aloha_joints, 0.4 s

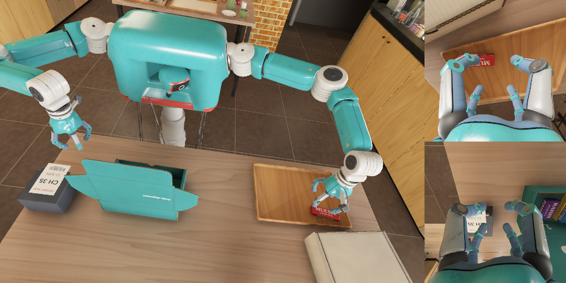R joints 67 61 -52 117 91 -101 23, 402 -240 1026, -1 -1 -100, 70 71 -1, 46, tips 0 -29 123, 30 0 123, 0 30 123, -29 0 123. L joints 68 86 -80 68 -75 76 -62, 456 612 966, 1 -1 -100, 54 -84 1, 71, tips 0 42 123, 42 0 123, 0 -42 123, -42 0 123. Torso joints 477. Base. Camera 857 166 1636, -66 5 -75, -8 99 13
[1.179, 1.494, -1.400, 1.179, -1.309, 1.329, -1.088, 0.56, 0.000, 0.042, 0.123, 0.042, 0.000, 0.123, 0.000, -0.042, 0.123, -0.042, 0.000, 0.123, 1.174, 1.064, -0.905, 2.042, 1.583, -1.760, 0.403, 0.36, 0.000, -0.029, 0.123, 0.030, 0.000, 0.123, 0.000, 0.030, 0.123, -0.029, 0.000, 0.123, 0.477, 0.000, 0.000, 0.000]

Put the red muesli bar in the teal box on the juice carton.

[1.105, 1.393, -1.395, 0.869, -1.269, 1.311, -1.262, 0.56, 0.000, 0.043, 0.124, 0.042, 0.000, 0.124, 0.000, -0.042, 0.123, -0.043, 0.000, 0.124, 1.173, 1.065, -0.904, 2.044, 1.583, -1.759, 0.402, 0.36, 0.000, -0.029, 0.123, 0.029, 0.000, 0.123, 0.000, 0.029, 0.123, -0.029, 0.000, 0.123, 0.477, 0.000, 0.000, 0.000]
